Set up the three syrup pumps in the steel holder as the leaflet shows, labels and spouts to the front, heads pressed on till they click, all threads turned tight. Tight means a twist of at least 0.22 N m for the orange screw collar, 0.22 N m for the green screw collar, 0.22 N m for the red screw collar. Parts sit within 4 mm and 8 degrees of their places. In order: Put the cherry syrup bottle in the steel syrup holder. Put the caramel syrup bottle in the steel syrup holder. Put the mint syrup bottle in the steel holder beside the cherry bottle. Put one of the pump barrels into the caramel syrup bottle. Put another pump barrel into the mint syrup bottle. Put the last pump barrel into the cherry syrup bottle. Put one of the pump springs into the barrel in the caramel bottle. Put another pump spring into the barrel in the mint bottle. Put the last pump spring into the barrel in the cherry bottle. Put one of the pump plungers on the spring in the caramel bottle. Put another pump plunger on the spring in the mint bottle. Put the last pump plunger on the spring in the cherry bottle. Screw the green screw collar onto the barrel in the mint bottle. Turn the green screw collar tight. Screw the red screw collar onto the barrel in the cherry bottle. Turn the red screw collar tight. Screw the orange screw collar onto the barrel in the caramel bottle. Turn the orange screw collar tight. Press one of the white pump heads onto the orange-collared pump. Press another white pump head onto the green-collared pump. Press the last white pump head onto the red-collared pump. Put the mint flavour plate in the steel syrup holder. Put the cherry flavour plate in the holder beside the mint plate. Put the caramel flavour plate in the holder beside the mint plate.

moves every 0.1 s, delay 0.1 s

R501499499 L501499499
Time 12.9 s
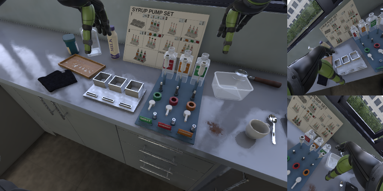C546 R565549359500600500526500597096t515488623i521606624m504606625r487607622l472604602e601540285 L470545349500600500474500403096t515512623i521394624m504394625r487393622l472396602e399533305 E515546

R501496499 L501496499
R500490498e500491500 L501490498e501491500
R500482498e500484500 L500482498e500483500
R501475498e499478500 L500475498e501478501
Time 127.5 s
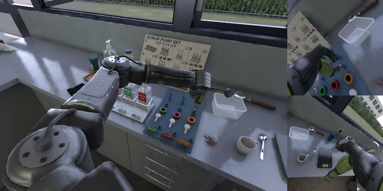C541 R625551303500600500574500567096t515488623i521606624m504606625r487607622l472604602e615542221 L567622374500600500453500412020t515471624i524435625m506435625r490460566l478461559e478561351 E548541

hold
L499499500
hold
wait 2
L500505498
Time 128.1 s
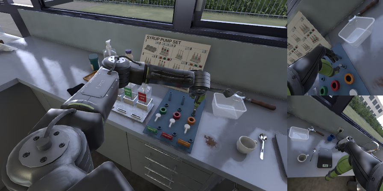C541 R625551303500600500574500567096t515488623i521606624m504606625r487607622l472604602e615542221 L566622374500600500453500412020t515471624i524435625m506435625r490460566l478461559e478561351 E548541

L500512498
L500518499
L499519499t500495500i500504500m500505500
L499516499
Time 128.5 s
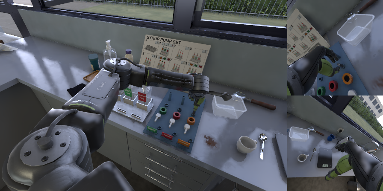C541 R625551303500600500574500567096t515488623i521606624m504606625r487607622l472604602e615542221 L566628374500600500453499411020t515470624i524435625m506435625r490460566l478461559e478565350 E548541

L500511499t500495500i500504500m500505500
L500504499t500496500i500504500m500505500
Lt500496500i500504500m500505500
Lt500496500i500504500m500506500
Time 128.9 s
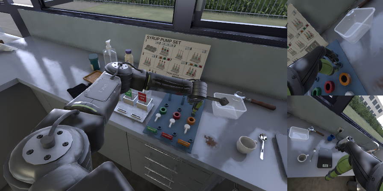C541 R625551303500600500574500567096t515488623i521606624m504606625r487607622l472604602e615542221 L566633374500600500453499412008t515465624i524441625m506442626r490460566l478461559e479566350 E548541

Lt499500500i500505500m500501499
Li500503500m500500499
Lt500492498i499502499m500504498r500500499
Lt502486496i499502499m500507498r500500497l501499498
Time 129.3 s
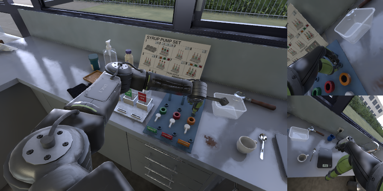C541 R625551303500600500574500567096t515488623i521606624m504606625r487607622l472604602e615542221 L566633374500600500453500412006t514465625i524444626m506444625r490460566l478461559e479566350 E548541

L500491499l501499497
L499482499t502488496i499505498m499507497r500500497e500491501
L496472500499500501500i499506497r500500497l501500497e497486502
L490466501497500502500t500489496r500500497e494482503
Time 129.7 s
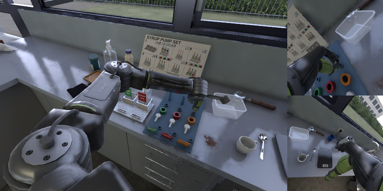C541 R625552303500600500574500567096t515488623i521606624m504606625r487607622l472604602e615542221 L566628374500600499453499411003t516462624i524443626m506446625r490460563l479460557e478563350 E548541

L479467505496500502500i498507498m500505498r500500497l500500498
L467469510495500502500t500489496i498507498r500500497l500500498
L460472513495500503500t500490497l500500498
L458475514495500503500t500488496i499508497r500499497l500499498
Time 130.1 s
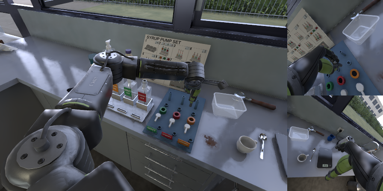C541 R625551303500600500574500567096t515488623i521606624m504606625r487607622l472604602e614542221 L556614377497600493454493412002t516462624i524443626m506446625r490460559l479460554e466556352 E548541

L458476514495500503500t500490497i499507498
L457476514495500503500l500499499
L458475514495500503500r500499499l500499499
L458475513495500503500t499489496m500504498
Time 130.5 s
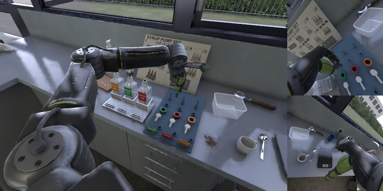C541 R625551303500600500574500567096t515488623i521606624m504606625r487607622l472604602e615542221 L537604384493599487454485412002t516462624i524443626m506446625r490459557l478459552e452553350 E548541

L458475513495500503500r499498499l500499499e477490494
L458476513495500503500
L459477513495500503500
L461478512495500502500
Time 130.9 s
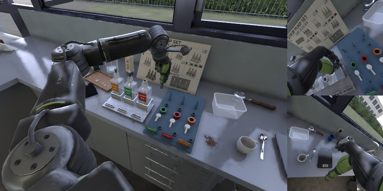C541 R625551303500600500574500567096t515488623i521606624m504606625r487607622l472604602e615542221 L519594390489597479455476414002t516462624i524443626m507446625r490457556l478458551e442550347 E548541

L470482509497500502500
L480488506498500502500
L491493502
hold
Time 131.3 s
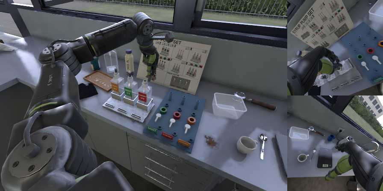C541 R625551303500600500574500567096t515488623i521606624m504606625r487607622l472604602e615542221 L508588394486596475456471415002t516462624i524443626m507446625r490457556l478458551e439550345 E548541

hold
hold
hold
hold
hold
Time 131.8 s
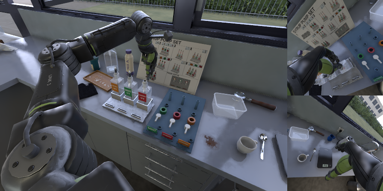C541 R625551303500600500574500567096t515488623i521606624m504606625r487607622l472604602e615542221 L507588394486596475456471415002t516462624i524443626m507446625r490457556l478458551e439550345 E548541

L500498498
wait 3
L499499498i498507497
L497499498
L494499499501500500500
L494499499
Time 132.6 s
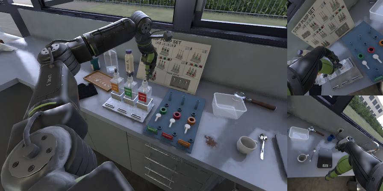C541 R625551303500600500574500567096t515488623i521606624m504606625r487607622l472604602e615542221 L506588394486596475456472415002t516462624i524443625m507446625r490457556l478458551e438550345 E548541

L494500498501500500500
L494500498502500500500
L494500498
L497501498
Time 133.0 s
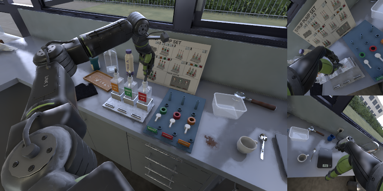C541 R625551303500600500574500567096t515488623i521606624m504606625r487607622l472604602e615542221 L504588394486596477456473414002t516462624i524443625m507446625r490457556l478458551e435550344 E548541

L499502499
L501501500
L502500501501500499500
L500500499505501497500
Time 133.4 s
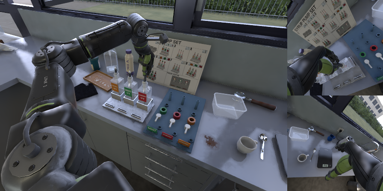C541 R625551303500600500574500567096t515488623i521606624m504606625r487607622l472604602e615542221 L504590394487597478455474414002t516462624i524443625m507446625r490457556l478458551e435551344 E548541

L497500495510500495500
L496500493512500494500
L496500492511500494500
L496501493510500495500t499490497m500503499
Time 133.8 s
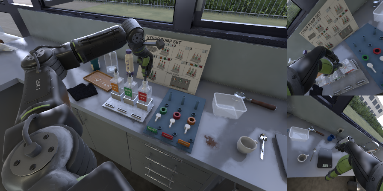C541 R625551303500600500574500567096t515488623i521606624m504606625r487607622l472604602e615542221 L503590393494600493454491412002t516462624i524443625m507446625r490457556l478458551e427552339 E548541

L497502493509500496500
L499503494506500496500
L499503496504500497500
L499504498
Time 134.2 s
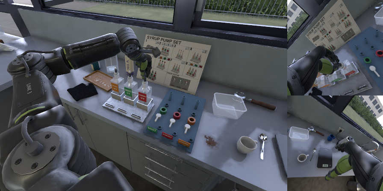C541 R625551303500600500574500567096t515488623i521606624m504606625r487607622l472604602e615542221 L503592392500600503453502412003t515462624i524443625m507446626r490457556l478458551e421553336 E548541

L499504498
L500504498
L500504499
L500502499
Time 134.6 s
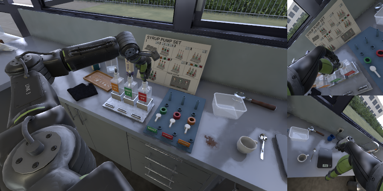C541 R625551303500600500574500567096t515488623i521606624m504606625r487607622l472604602e615542221 L502594391500600503453503412003t515462624i524443625m507446626r490457556l478458551e421554336 E548541

hold
Lt500488496i498508497m499504498
Lt500489496i498507497
hold
Lt500495499i499504499m500502500
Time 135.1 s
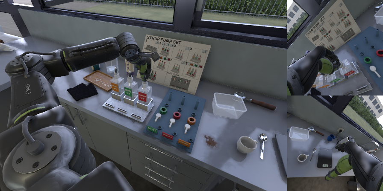C541 R625551303500600500574500567096t515488623i521606624m504606625r487607622l472604602e615542221 L502594392500600503453503412002t515462624i524443625m506446625r490457556l478458551e421554336 E548541

Lt501500500i501500500m501500500
Lt500502500i500498500m501498500
Lt500504500i500496500m500495500
Lm500496500
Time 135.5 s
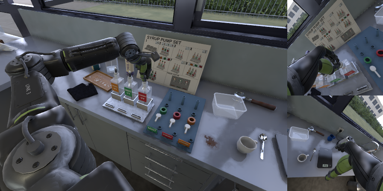C541 R625551303500600500574500567096t515488623i521606624m504606625r487607622l472604602e615542221 L502595392500600503453503412007t515465625i524441625m507444626r490457556l478458551e421554336 E548541

L500499498
Li500501500m500497500r500501502l500501501
Li500501500m500498500r500502506l501502505
L500493498t500502500i500498500m500496500r500501505l500502504
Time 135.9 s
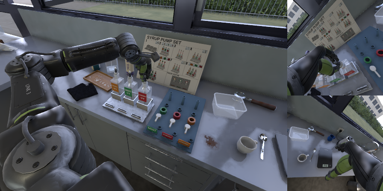C541 R625551303500600500574500567096t515488623i521606624m504606625r487607622l472604602e615542221 L502595391500600503453503412012t515467625i524440625m506440626r490459558l478459552e421554336 E548541

L500484499r500501503l501501506
L501477498500499500500r500500502
L503476497500497500500r500500502l501501504
L508485495500495500500t500511500i500489500m500490500r500500502l500500502
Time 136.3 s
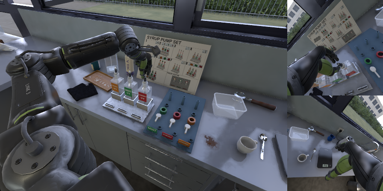C541 R625551303500600500574500567096t515488623i521606624m504606625r487607622l472604602e615542221 L503587391500600503455503411016t515469625i524437625m506437626r490459563l479461558e422553337 E548541

L515501492500493500500t500515500i500485500m500485500r500500502l500500501
L522517488500490500500r500500502
L528528486499486500500r500500502
L531533485499485500500e532501516
